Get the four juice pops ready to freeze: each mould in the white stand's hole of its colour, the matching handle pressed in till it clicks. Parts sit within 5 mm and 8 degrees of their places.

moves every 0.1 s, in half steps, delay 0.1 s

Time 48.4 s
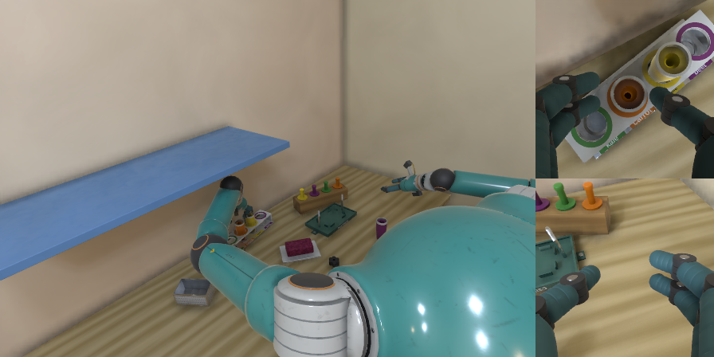C527 R603651503462547580590501543043t500470645i512529647m488530647e682621407 L452659486489585552598502518044t500531646i512470647m488470647e454613381

L406482447497492497500e455498457
L404494445497492497500
L409500448495494498500
L415500452497494497500
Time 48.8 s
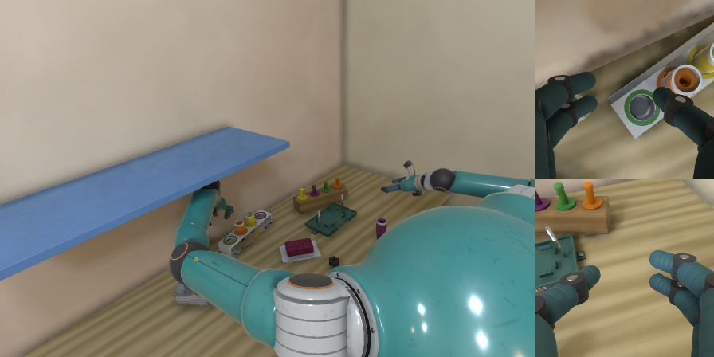C527 R603651503462547580590501543043t500470645i512529647m488530647e682621407 L434654475487586549597501524049t500534646i512467647m488468647e445611372

L434498464497494499500
L454502474
L478500487
L492500496
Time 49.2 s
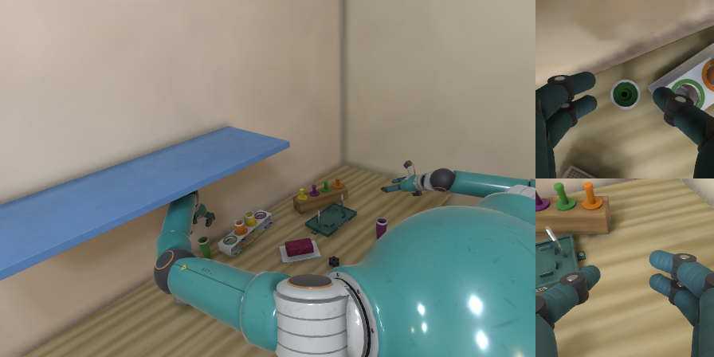C527 R603651503462547580590501543043t500470645i512529647m488530647e682621407 L420654467487587547596500527049t500534646i512467647m488467647e440610366

hold
hold
L505512502
L508528504
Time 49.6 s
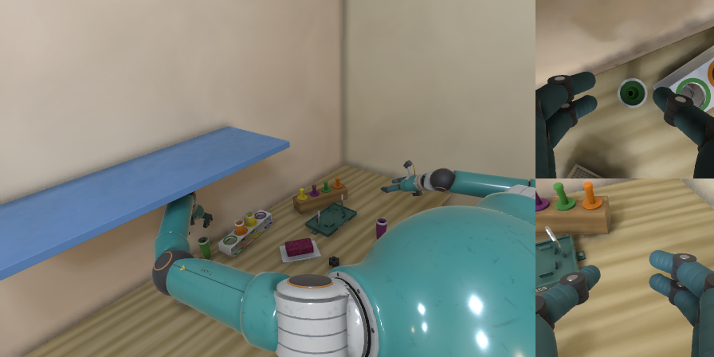C527 R603651503462547580590501543043t500470645i512529647m488530647e682621407 L419655466487587547596500527049t500534646i512467647m488467647e440610365

L511546507
L513556506t500496500i500504500m500504500
L510558505t500495500i500505500m500505500
L503548503t500495500i500505500m500505500
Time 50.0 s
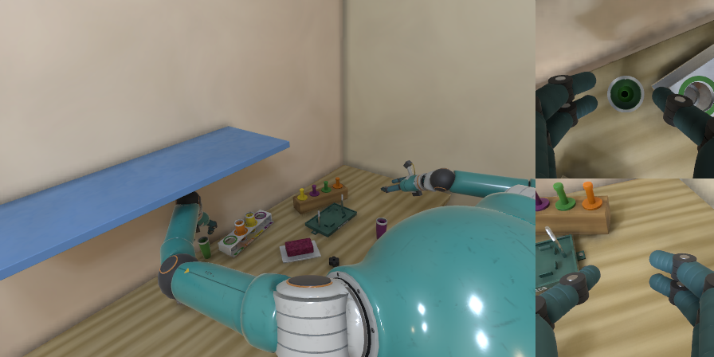C527 R603651503462547580590501543043t500470645i512529647m488530647e682621407 L421665467487588546596500527047t500532646i512468647m488469647e442614366

L500536500t500495500i500505500m500505500
L499528498t500495500i500505500m500505500
L500514500t500495500i500505500m500505500
Lt500495500i500505500m500505500
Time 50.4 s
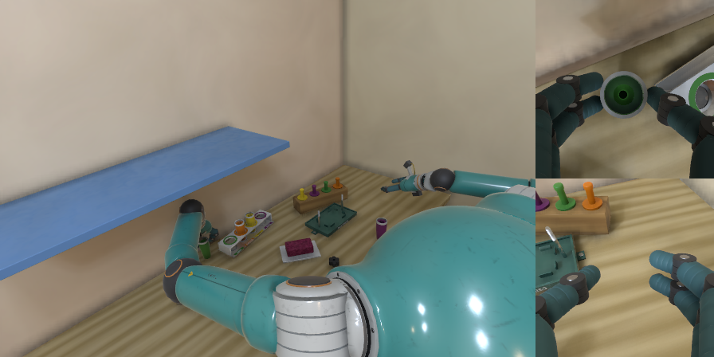C527 R603651503462547580590501543043t500470645i512529647m488530647e682621407 L421672467487588547596500527035t500526646i512474647m488475647e443617367

Lt500499500i500501500m500502500
Lt500495498i500504499m500504499
Lt500489496i500508497m500508497
Lt500485495i500511497m500511497
Lm500511497
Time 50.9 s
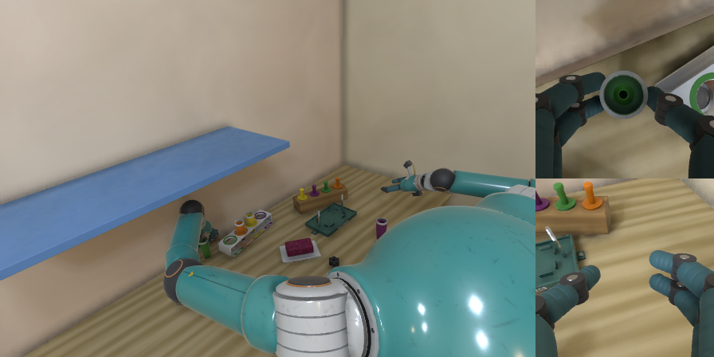C527 R603651503462547580590501543043t500470645i512529647m488530647e682621407 L421672467487587547596500527031t500524645i512476647m488477647e443618367

Lm500511497
L500498500i500511497
L500484500
L500464500
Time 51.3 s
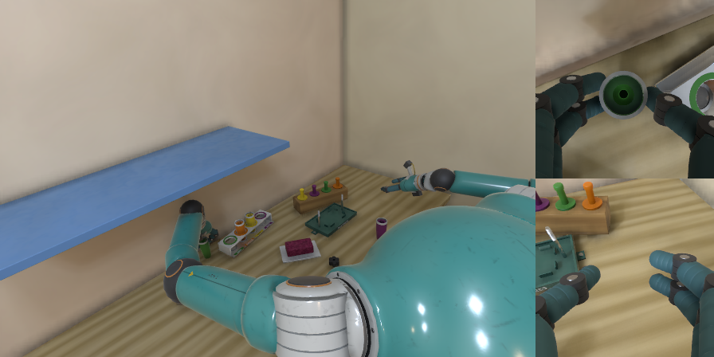C527 R603651503462547580590501543043t500470645i512529647m488530647e682621407 L421672467487588546596500527030t500523645i512476646m488477647e443618367

L500442500
L506430498500502500500
L528430496497504499500
L554440496497508499500
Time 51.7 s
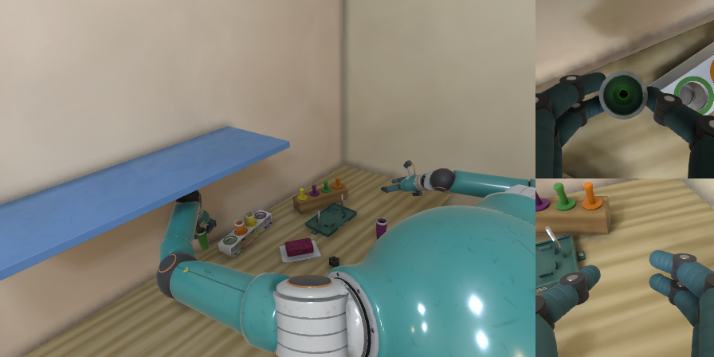C527 R603651503462547580590501543043t500470645i512529647m488530647e682621407 L422659467487587547596500526030t500523645i512476646m488477647e441613366

L578464493497508499500e497498497
L588486492496508499500e502510499
L576498494496506499500
L554500496497504499500
